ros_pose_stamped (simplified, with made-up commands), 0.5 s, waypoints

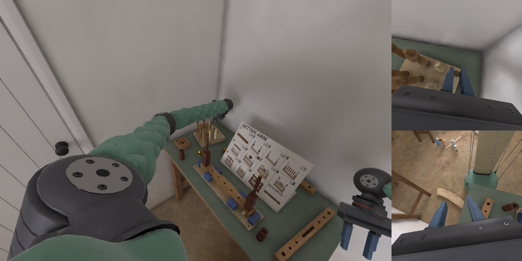R 590 -131 248, -62 -26 -74, -39 92 0, 46. L 936 748 129, 13 53 -84, 98 -20 3, 14. Base. Camera 125 68 834, 52 59 -62, 74 -67 -1
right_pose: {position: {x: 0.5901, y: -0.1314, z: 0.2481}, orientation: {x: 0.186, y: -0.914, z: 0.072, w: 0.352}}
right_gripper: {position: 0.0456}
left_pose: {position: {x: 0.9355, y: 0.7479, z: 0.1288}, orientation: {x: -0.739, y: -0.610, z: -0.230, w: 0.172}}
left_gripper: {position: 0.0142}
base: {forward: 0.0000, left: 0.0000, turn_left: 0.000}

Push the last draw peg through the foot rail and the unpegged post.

right_pose: {position: {x: 0.5898, y: -0.1312, z: 0.2483}, orientation: {x: 0.186, y: -0.914, z: 0.072, w: 0.352}}
left_pose: {position: {x: 0.8860, y: 0.7270, z: 0.2265}, orientation: {x: -0.666, y: -0.692, z: -0.267, w: 0.074}}
left_gripper: {position: 0.0000}
base: {forward: 0.0000, left: 0.0000, turn_left: -0.001}
